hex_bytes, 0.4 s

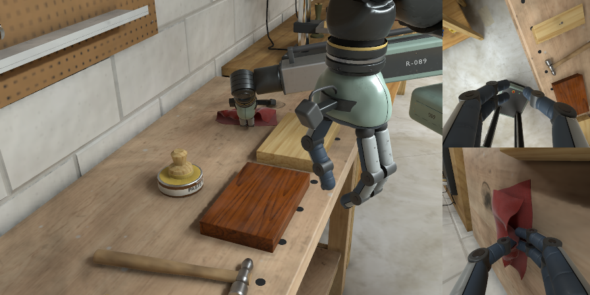R 51 588 1296, 7 70 71, -6 72 -69, 0, tips 0 -6 145, 12 6 147, -12 5 147. L 127 309 470, -2 100 1, -62 -2 78, 21, tips 0 20 145, 12 -18 146, -12 -18 146. Camera 615, -2 47 88, 100 5 0

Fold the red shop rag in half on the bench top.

8027CE7B6800800800D3E80069985280093D83C80095183F800800800800800800D5D800800800800800800800800800
